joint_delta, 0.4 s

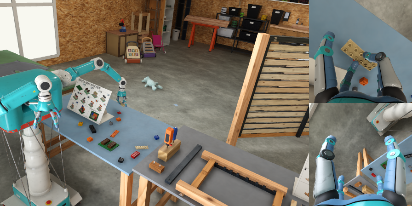R joints 96 45 -51 87 102 -115 -23, 458 -155 422, 0 0 -100, 0 100 0, 126, tips 0 -73 123, 72 0 123, 0 72 123, -72 0 123. L joints 52 104 -113 65 -34 47 17, 194 781 81, 2 0 -100, 30 95 0, 18, tips 0 16 123, 75 0 122, 0 -15 124, -75 0 122. Torso joints 433. Base. Camera 1451 -791 1129, -44 77 -45, 84 54 10

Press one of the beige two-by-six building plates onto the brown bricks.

R499501500501500500500500 L600458533548329528741485t500490495i500500500m500515492r500500500
